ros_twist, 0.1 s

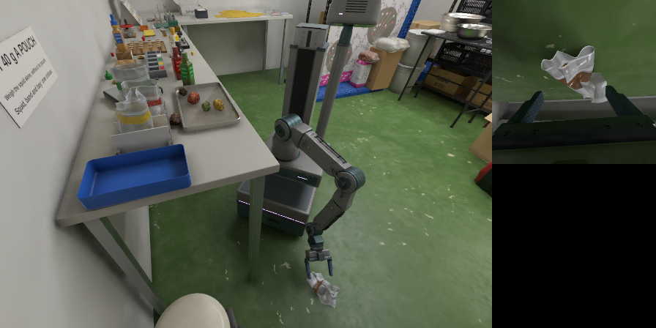R 444 343 82, 67 38 -64, -54 84 -6, 105. Base. Camera 1029 191 1236, -69 -30 -66, -40 92 0

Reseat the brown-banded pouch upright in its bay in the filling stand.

twist: {linear: {x: 0.008, y: 0.003, z: -0.011}, angular: {x: -0.02, y: -0.02, z: 0.03}}
gripper: {position: 0.110}
cmd_vel: {linear: {x: 0.000, y: 0.000}, angular: {z: 0.00}}
